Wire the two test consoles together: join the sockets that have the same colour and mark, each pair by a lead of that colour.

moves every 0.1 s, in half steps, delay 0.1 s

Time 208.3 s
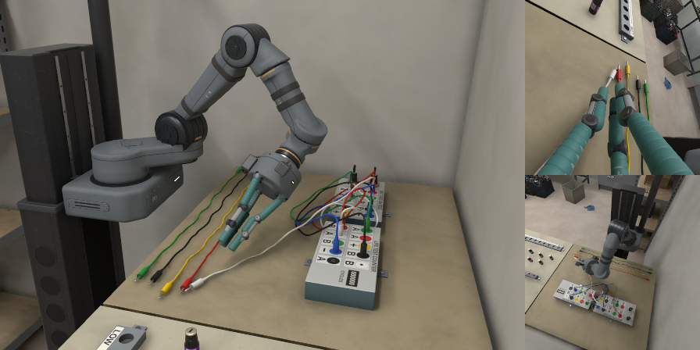C521 R480613453444555439460417462014e490525514

R488512491
R496504498499498503500
hold
hold
R496506493
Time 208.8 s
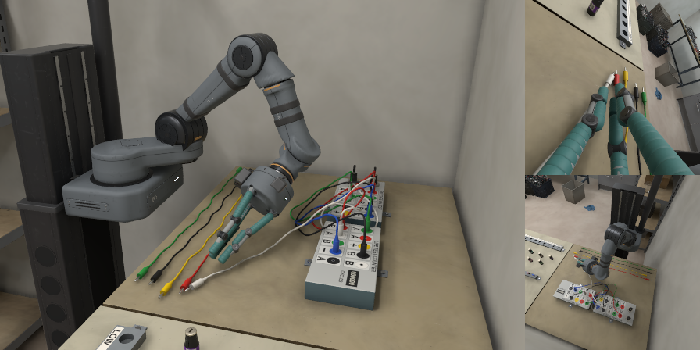C521 R476616450443550435467413463014e492528512

R489512486502498499500
R482520474500496500500
R476526468500494500500
R480524475
R489518486
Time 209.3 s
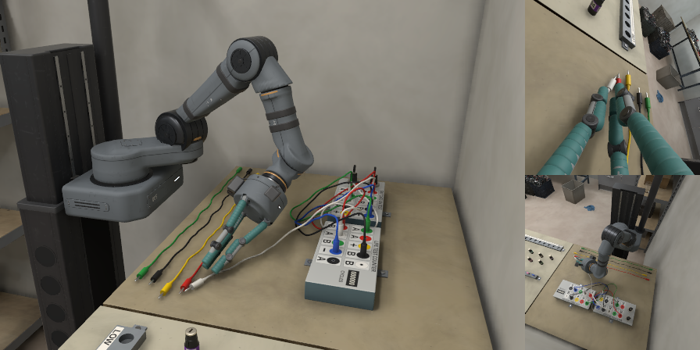C521 R473620445444550434468413462014e492530507

R492510491
R492506491
R494504494
R498506497500500500486
hold
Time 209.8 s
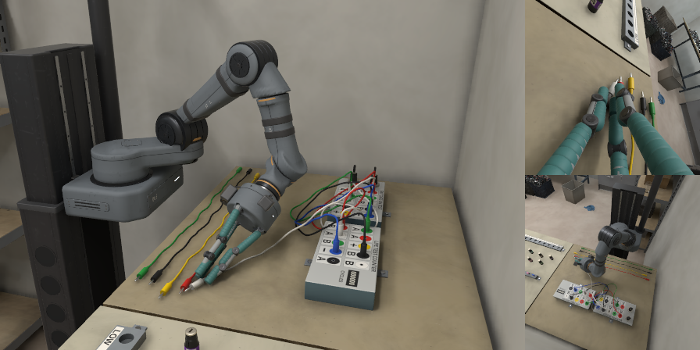C521 R471623442445550433468413461014e492531504

R497506495
hold
hold
hold
hold
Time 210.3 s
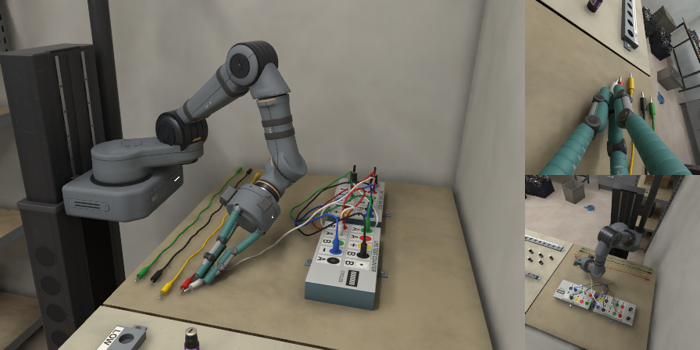C521 R470623442445550433468413461009e492532504

hold
hold
hold
R501504497499498498510
R501504497499498498506
hold
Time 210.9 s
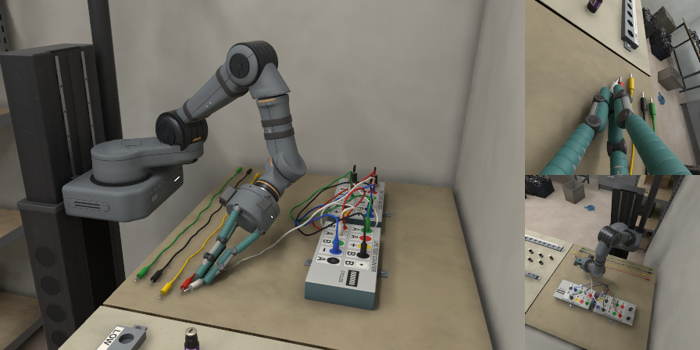C521 R470623442445550433468413462010e492532504

hold
hold
R503500501
R507494508
R508492509
R503498505
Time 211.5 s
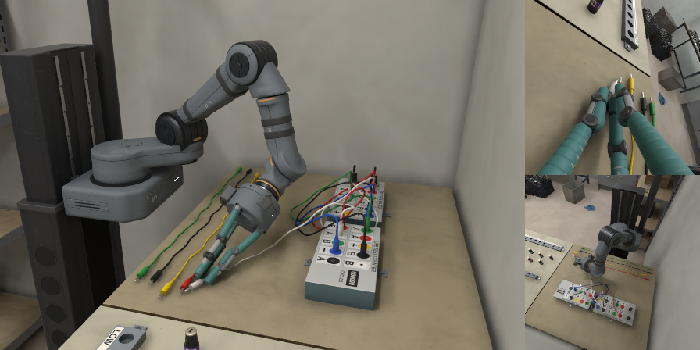C521 R471622442445550433468413462014e492531505

R498504497e495506503
R492506491e493506497
R493504492
R497504495500500500486
R500506496
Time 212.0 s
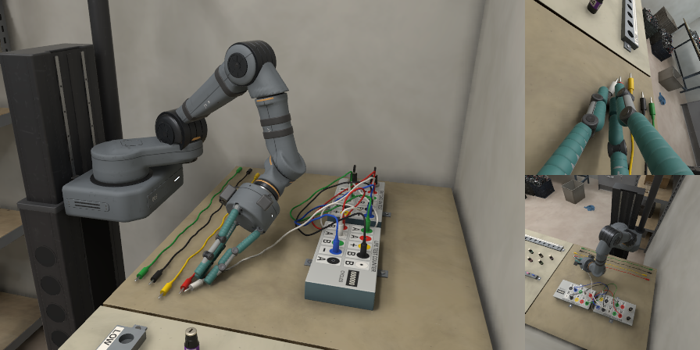C521 R470623442445550433468413462014e491532505

hold
R500504496
R498504497
hold
R499504498
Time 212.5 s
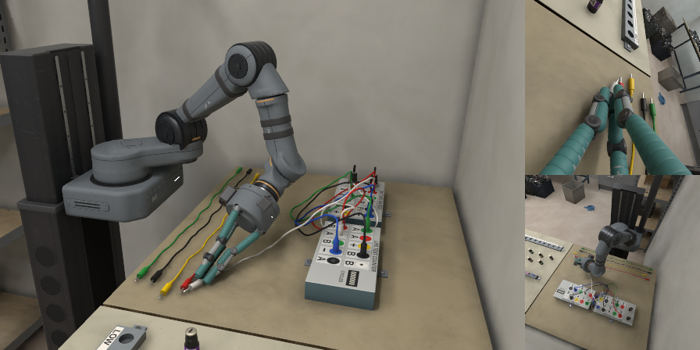C521 R470623441445550433468413462009e491532505

hold
hold
hold
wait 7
R499490498501504495500
R499470498503508489500
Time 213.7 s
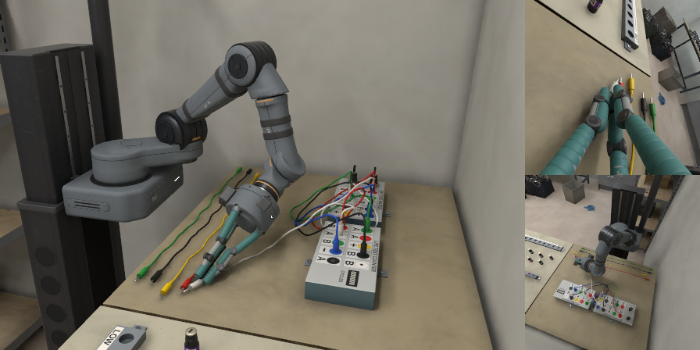C521 R470623441445550433468413462008e491532504

R501438497505514478500
R504414500506520468500
R519408500508526460500
R535412500508530455500
R552424501509532453500
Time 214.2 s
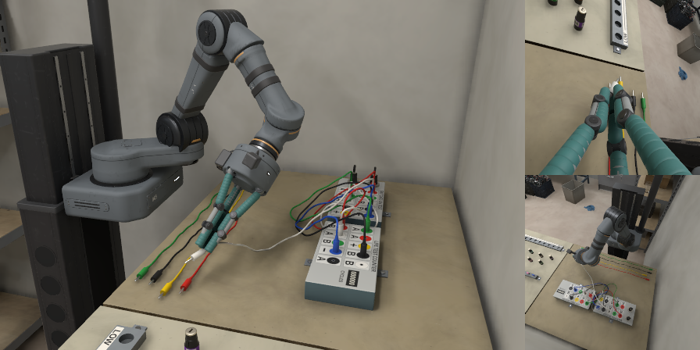C521 R473604441452569446438429465008e476516510

R564440501509532453500
R578456502509532453500
R590466502509532453500
R597472502509530453500
R600478503510530450500
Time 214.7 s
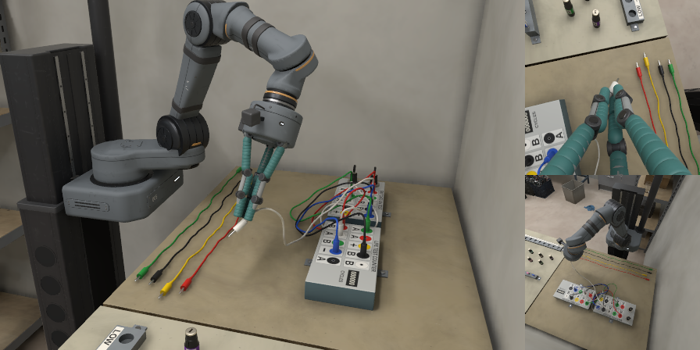C521 R493589442473589464407466485008e470511508

R601480505510530450500
R601478505510530450500
R601478505510532450500
R604478505510532450500e509510495
R603482504510530450500
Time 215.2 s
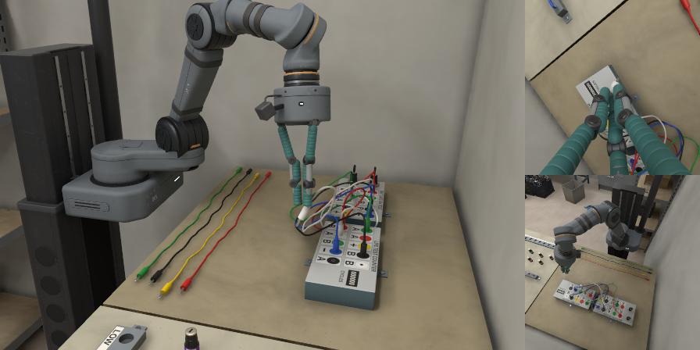C521 R520583443508596475401511513008e471513502

R599488506508530451500
R585502505507530454500
R569518505507526458500
R542528503506518468500
R517530501504512479500
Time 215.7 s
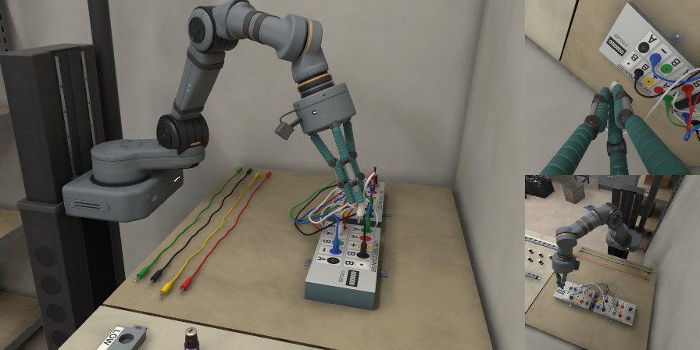C521 R543583444540589476420546538008e472514504

R505520501
R501508502
hold
hold
hold
hold
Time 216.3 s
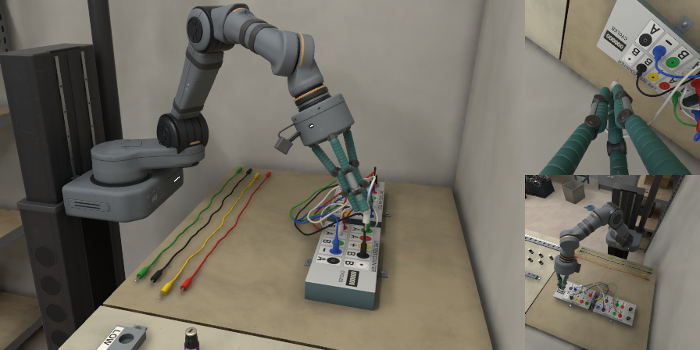C521 R544586444544586475424551542008e471514505

hold
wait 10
R500512500
R500526500
R500546500502500499500
R498558501
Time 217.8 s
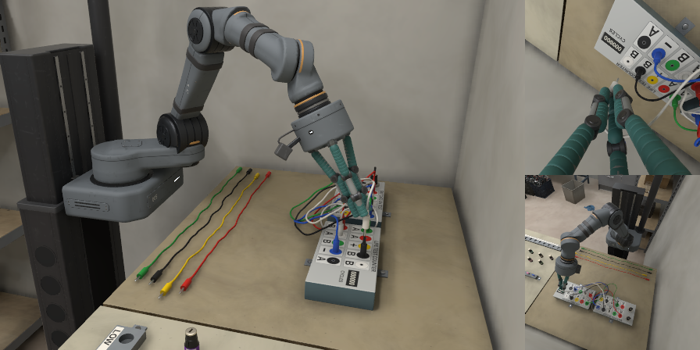C521 R544590444544586475425551542008e472515505

R499550498501500497500
R500532500
R497516499
hold
hold
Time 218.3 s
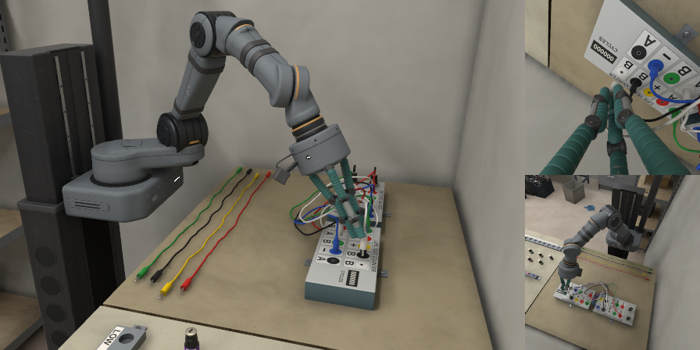C521 R544600444545586476425551542008e473517503

hold
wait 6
R503510501
R503520501501500497500
R503526501
R500524500
